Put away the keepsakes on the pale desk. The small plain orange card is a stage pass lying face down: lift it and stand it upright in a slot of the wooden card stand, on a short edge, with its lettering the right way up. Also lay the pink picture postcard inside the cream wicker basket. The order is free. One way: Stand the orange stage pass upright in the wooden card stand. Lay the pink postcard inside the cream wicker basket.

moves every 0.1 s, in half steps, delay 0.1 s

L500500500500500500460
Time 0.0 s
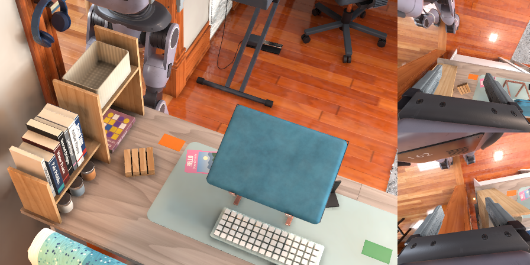C550 R411758641500600501591501458094e352717679 L478773620500600500591500458094e541735649

L519518485498478500460
L550544465496444501460
L566562454493424503500e544576506
L566564456493424503460e538572515
L556562462493430505481e527540538
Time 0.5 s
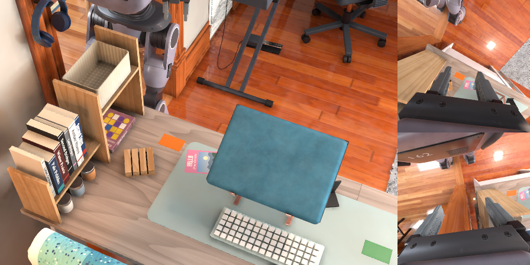C550 R412758640500600501591501458094e352717679 L488783612499600497600501497046e547745649

L551564467492434509500e515498568
L550570471491434513500e507478581
L547580476492438521500e503486578
L538590483492442529500
L529602487497448536500
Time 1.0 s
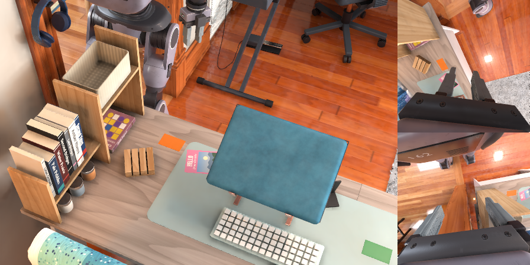C550 R411758641500600501591501458094e352717679 L501803604489599488583516554036e551748665

L523608488504458542500
L516608483516466544500
L511610474529472542500
L506604458539476532500
L500598447549476522500
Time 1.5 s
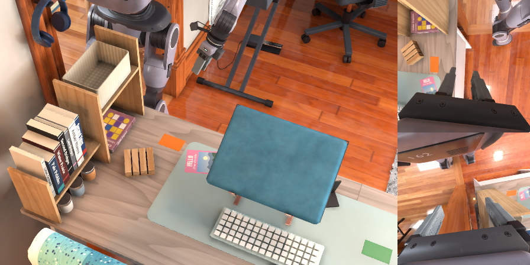C550 R411758641500600501591501458094e352717679 L505831598456590493549530582036e553754667

L490588435553474508500
L477576426556474493500
L464566422553472478500
L452556420547470466500
L444542420539470457500e403580388
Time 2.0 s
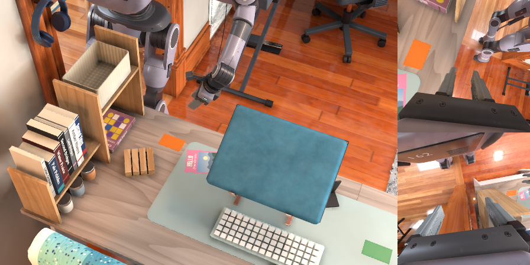C550 R411758640500600501591501458094e352717679 L499852579456586525526485595036e546778633

L435536422534470450500e381556388
L439526427524474448500
L441520436518476450500
L451514448512478458500
L470506468505488473500
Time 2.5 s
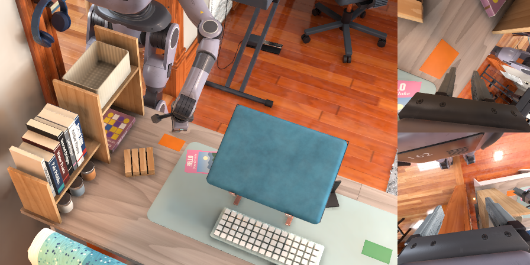C550 R411758641500600501591501458094e352717679 L483860560485589542489456589036e515793606

hold
L502500498
L500500498
hold
hold
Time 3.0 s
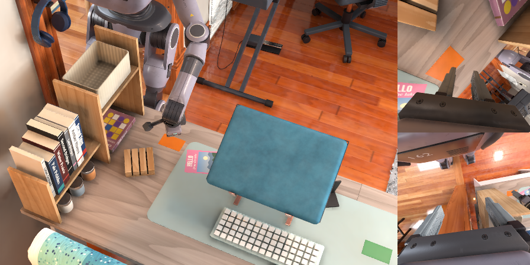C550 R411758641500600501591501458094e352717679 L481861558492590543483456588036e504794601

L502518500
L504536503500502500500
L502544502
L502534500500498500500
L503520507500486500500
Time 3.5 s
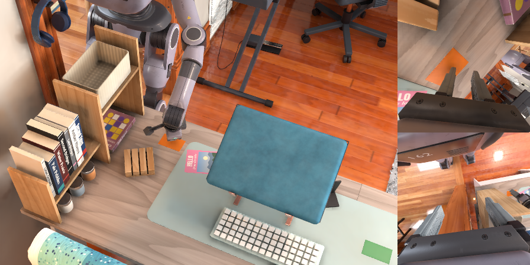C550 R411758641500600501591501458094e352717679 L481868558492590543483456588036e501797601

L508510514500472498500
L511508516500466498500
L513508519500464500500
L513508519502462500500
L513508519502462498500
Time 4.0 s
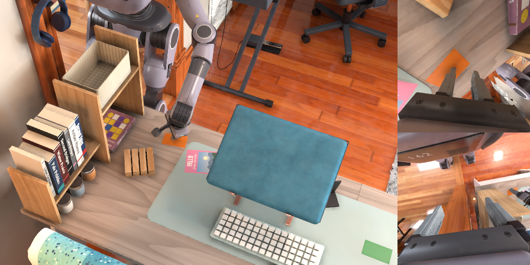C550 R411758641500600501591501458094e352717679 L482868560481590538461457582036e510797605

L511510518502464498500
L512510521502464498500
L514510521502464498500
L515510519502462498500
L513508519502462500500
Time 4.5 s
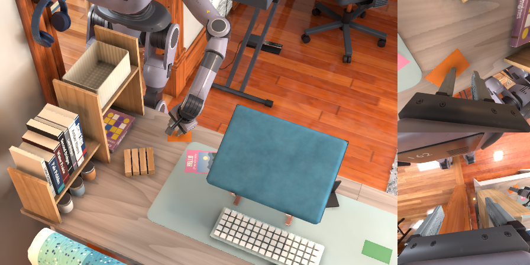C550 R411758641500600501591501458094e352717679 L484868564469590530437457565036e523795611

L513508519502464500500
L513508517504464499500
L513508517504464499500
L513508519502464500500
L513508519502464500500
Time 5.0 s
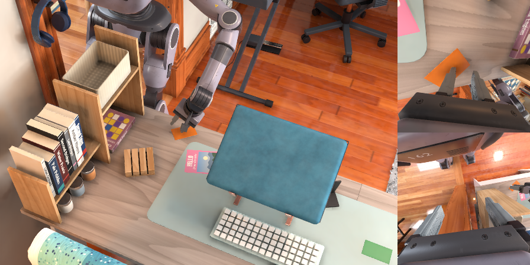C550 R411758641500600501591501458094e352717679 L487868568461590519420457541036e532792618

L513508519502462500500
L511508516502464500500
L513508517502464498500
L511508516502466498500
L508508514502478500500
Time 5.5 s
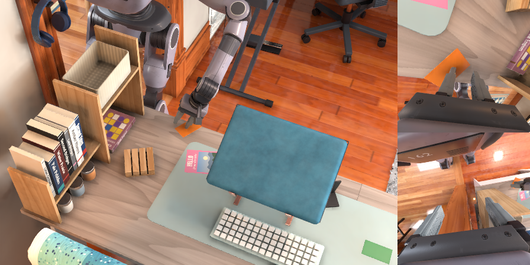C550 R411758641500600501591501458094e352717679 L490869571457590505411457513036e540787625

L504508509
hold
hold
L507494516
L512482525504498501500
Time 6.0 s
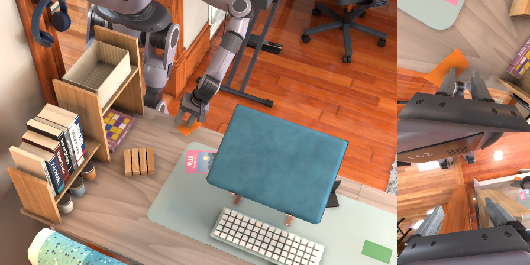C550 R411758641500600501591501458094e352717679 L490869572456590502410456507036e542785628

L514478525500492510500
L515482519498486522500
L519490518497480528500
L519496516497478528500
L519498516497478528500
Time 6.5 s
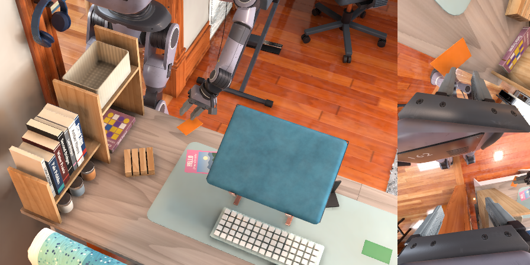C550 R411758641500600501591501458094e352717679 L495865578443582495418443497036e547779634

L519498516497480528500
L521496516497480528500
L519496516497480528500
L520496514497478528500
L520498514496478530500
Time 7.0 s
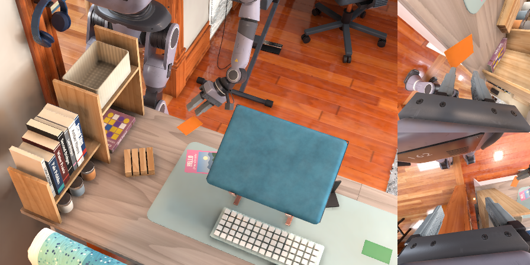C550 R411758641500600501591501458094e352717679 L500864582426564480437423486036e549774639

L516504511494482529500
L511512506490484531500
L506518501488488530500
L504522501488490532500
L504522501486488532500
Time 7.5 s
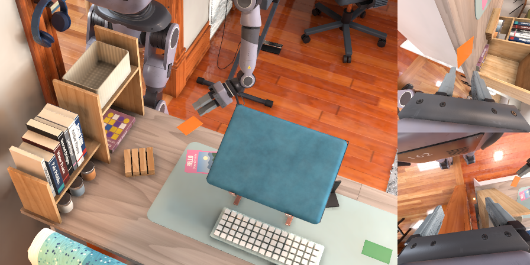C550 R411758641500600501591501458094e352717679 L504866584415540464463408485036e548779637

L504524499486488530500
L501522496486490528500e470570478
L494520491489490526500
L478512477493494517500
L469506472
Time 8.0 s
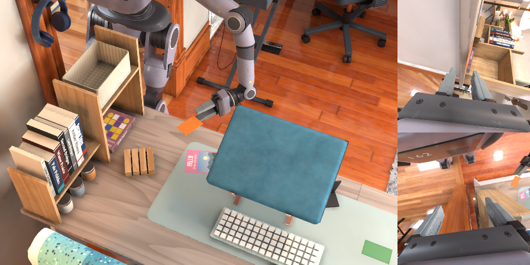C550 R411758641500600501591501458094e352716679 L504872582413512453489401494036e541797631

L478500477
L491500492500500500500
hold
hold
L500500500500500500464
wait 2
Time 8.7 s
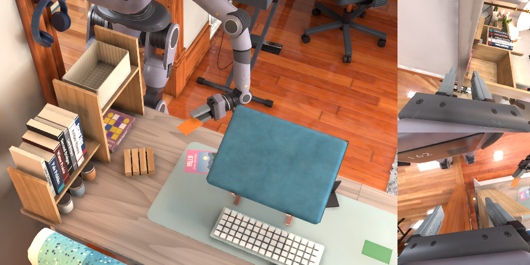C550 R411758641500600501591501458094e352717679 L500872578412510453491401495036e539800630

hold
hold
hold
L502502502
L503466505
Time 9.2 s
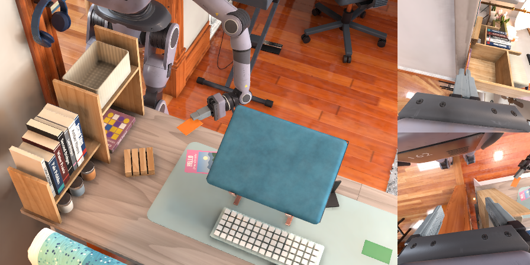C550 R411758641500600501591501458094e352716679 L500871578412508453493400496002e539800630

L503428507507498497500
L498424498528494514500
L492444490551492532500
L487460483562492540500
L486464479563492541500
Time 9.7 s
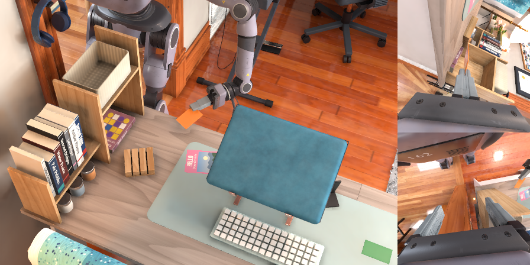C550 R411758641500600501591501458094e352717679 L499856578413508451508405470000e545787633

L484464479563492541500
L478468475565492541500
L475472471565492543500
L472476468563492543500
L467478469563494541500
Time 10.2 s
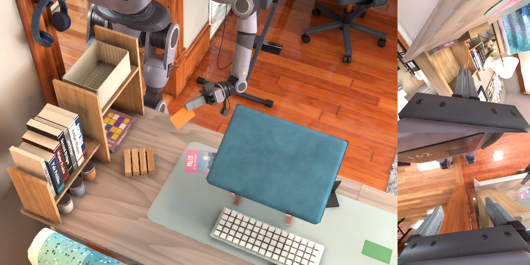C550 R411758641500600501591501458094e352717679 L493848571414503450541447426000e546783634

L467476469566496539500
L472466476568496538500
L478462486563494534500
L489474494539496522500
hold
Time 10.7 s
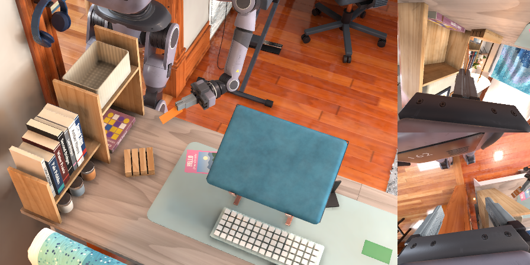C550 R411758641500600501591501458094e352717679 L486839565414503448552511415000e547781634

L500500500504500503500
hold
L500500500500500500500
L495502493500500498500
L474506454506500489500
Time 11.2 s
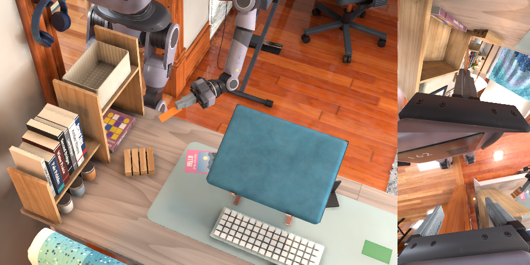C550 R411758641500600501591501458094e352717679 L486839565414504448552515416000e547780635

L449510415510498478500
L437508394511494474500
L437504392509490473500e464520452
L435500392505484473500e457516447
L435496394501478474500e450516444
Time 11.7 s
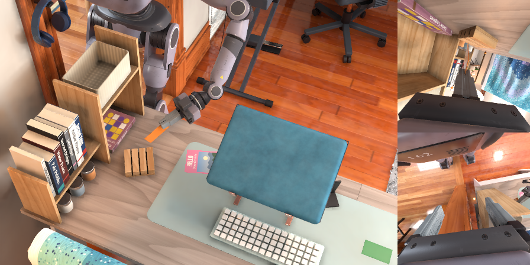C550 R411758641500600501591501458094e352716679 L472841541420524446558511419000e541785626

L433496395501468476500e443520444
L436494400502460478500
L442498418511452484500
L453500438520446492500
L466492463529446497500
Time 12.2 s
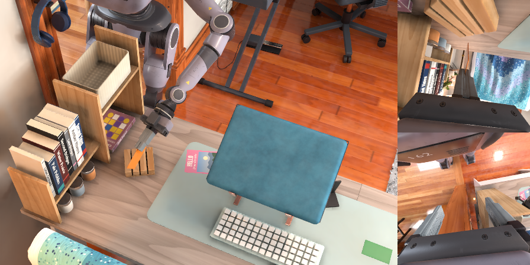C550 R411758641500600501591501458094e352717679 L455839516448541425583503444000e526792612

L477480479535448501500
L493478497539454497500
L508488510544462494500
L521502518547470491500
L528514524549476487500
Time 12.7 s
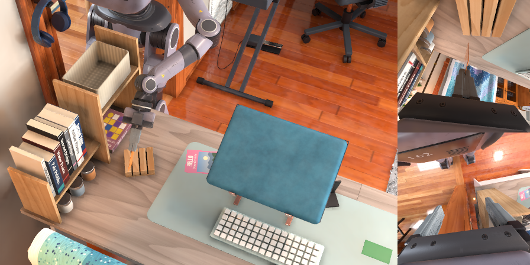C550 R411758641500600501591501458094e352717679 L452836513480568430598513485000e513792604

L529522528551480487500
L531524530551482487500
L533526531551484487500
L529524530547486487500
L517514519528492491500
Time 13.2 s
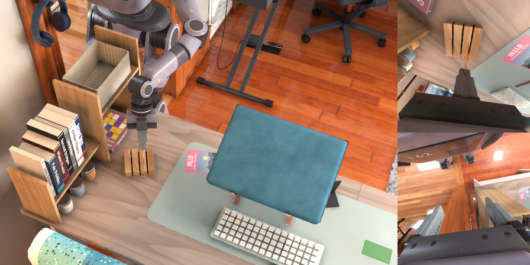C550 R411758641500600501591501458094e352717679 L460842521499595467600503507000e502788599

hold
hold
hold
L500510490502496500500
L499518484504494501500
L498514487504496501500
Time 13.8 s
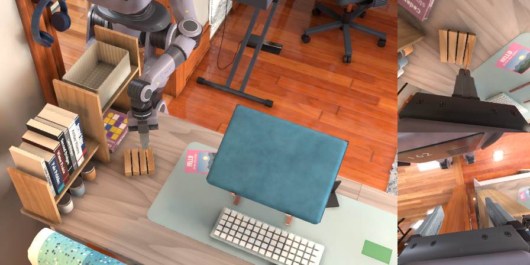C550 R411758641500600501591501458094e352717679 L461844522502597476600500510000e496788598

L499506496
L500506500
L500512500
L500516500
L500514500
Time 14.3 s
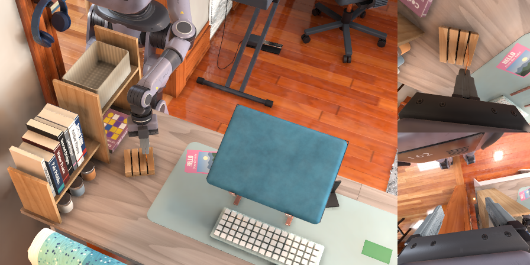C550 R411758641500600501591501458094e352717679 L461847520502597478599500512000e491789597

L502508500
hold
hold
L500500500
L500504500
L500516500
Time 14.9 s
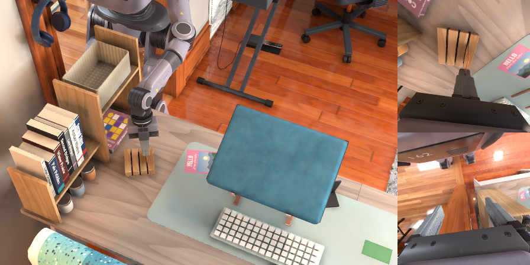C550 R411758641500600501591501458094e352717679 L461849520502597478599500512000e491790597

L500526500
L500520500
hold
hold
hold
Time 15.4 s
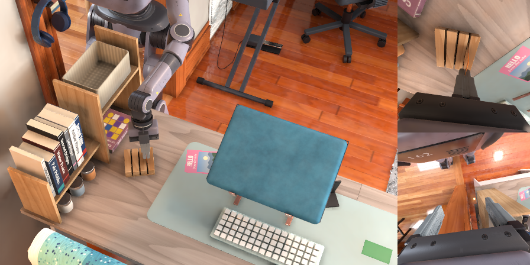C550 R411758641500600501591501458094e352717679 L461853520502597478599500512000e490791598

L500500500500500500536
hold
hold
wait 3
L500486502
L498462508
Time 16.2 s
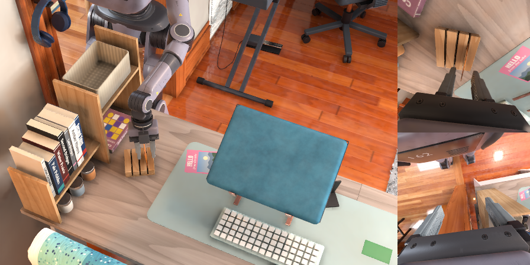C550 R411758641500600501591501458094e352717679 L461853520502597478599500512037e490791598

L498442512
L500436512
L500452508
L499478504
hold
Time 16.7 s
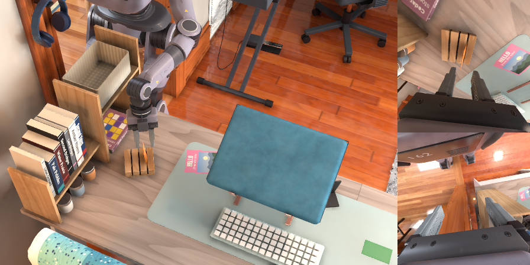C550 R411758641500600501591501458094e352717679 L461840523502597477599500512037e496787598

hold
hold
L543498498491522484500e539490508
L586496496480544466500
L605498496479554459500
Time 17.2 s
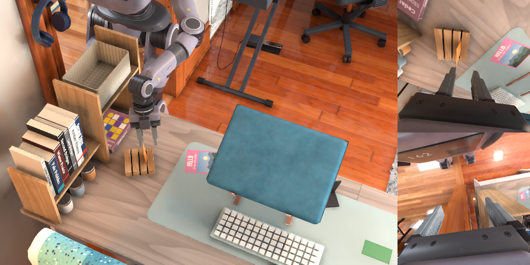C550 R411758641500600501591501458094e352717679 L467839523508596472600492501037e499786598

L599506495482556458500
L595524494482558456500
L595540494484560454500
L594554496491560451500
L595560502493560450500
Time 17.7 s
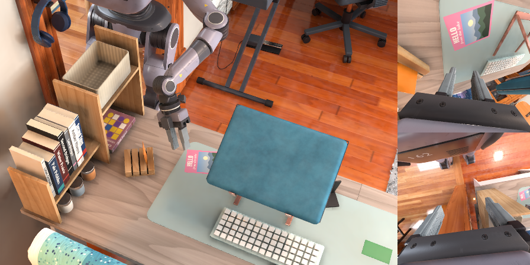C550 R411758641500600501591501458094e352717679 L493845521524582448576451457037e520786607

L598558509496560446500
L593548512498554449500
L559528509498534467500
L520510504
hold
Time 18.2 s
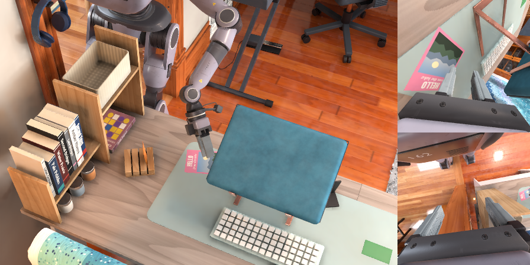C550 R412758641500600501591501458094e352717679 L514857523528569434527428436037e531787615

hold
L498522498
L497544495e480514486
L496550497e478516486
L499536504500500500500
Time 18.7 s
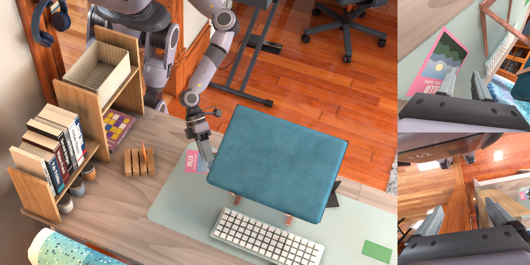C550 R411758641500600501591501458094e352717679 L513863523528569434528428436037e529789614

L508520532
L515508558
L523506574
L522506576
L522506577
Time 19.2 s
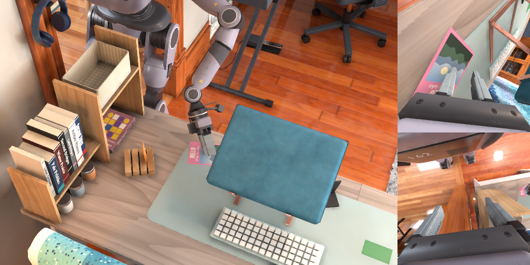C550 R411758641500600501591501458094e352717679 L516866534528569433528428437036e534789619

L524506578
L524506578
L523504574
L512500543
L505500515
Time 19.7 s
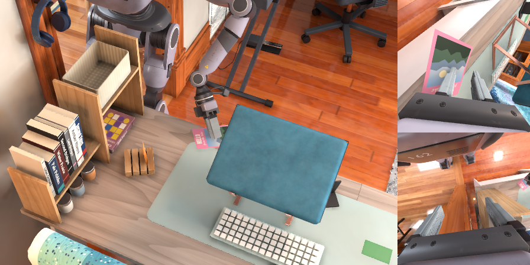C550 R411758641500600501591501458094e352717679 L522867553529569434528428436036e543783629

hold
L500500500500500500500
hold
L500498502
L502482513494500497500
L505468527487498493500
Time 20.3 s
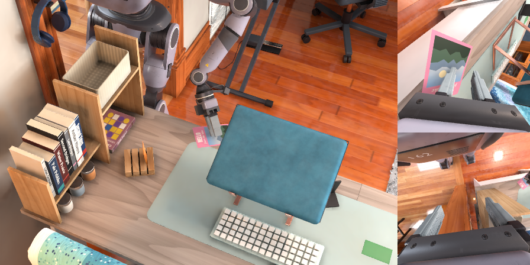C550 R411758641500600501591501458094e352717679 L522866554529569434528428437037e544782630

L504476544478498490500
L503492558472496486500
L500500561468496488500
L499502561466496487500
L498510551466496485500
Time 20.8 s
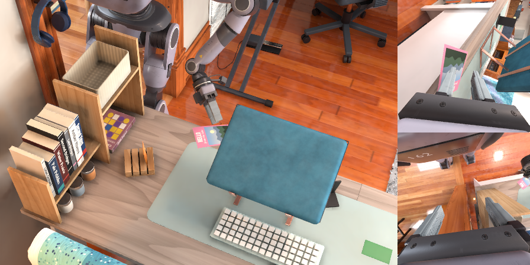C550 R411758641500600501591501458094e352717679 L523863568537549421521413456037e546782633

L499520536468498484500
L500532522468498484500e458566463
L498538510468498486500
L498532487472498488500
L505526474481498490500
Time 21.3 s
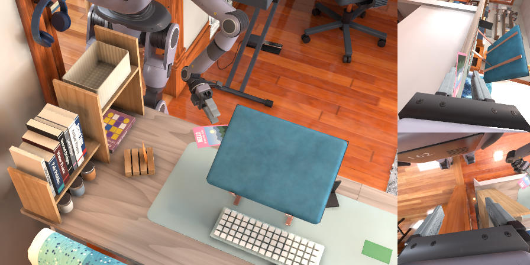C550 R411758641500600501591501458094e352717679 L523870575544518412508402484037e537797625

L510514459
L511504453498500498500
L508500469
hold
hold
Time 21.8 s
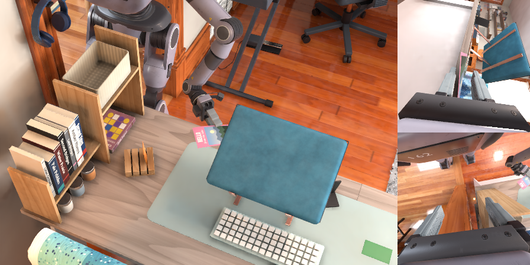C550 R411758641500600501591501458094e352717679 L525872566545510411505401491037e532803623

L500500500
L500500500500500500464
hold
hold
hold
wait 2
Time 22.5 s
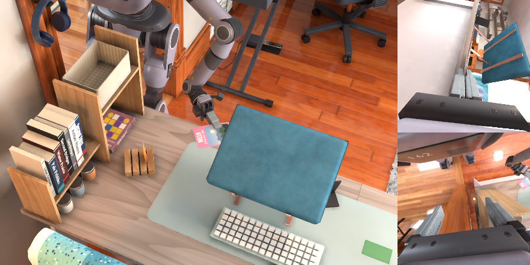C550 R411758641500600501591501458094e352717679 L525872566545510411505401491006e532803623

L500492500
L500458500
L502420502
L503402505
L500400502502500498500
L478406486516502491500
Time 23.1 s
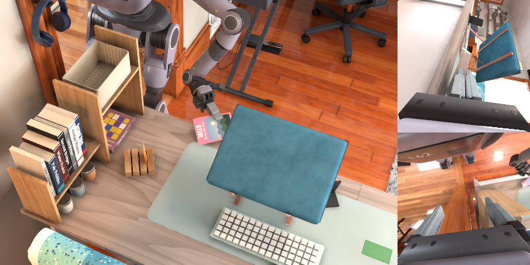C550 R411758641500600501591501458094e352717679 L525858567545511411505401490006e539793626

L457408471532506484500
L445406467540512485500
L445406467541516488500
L445406469540522491500
L446406471538528495500
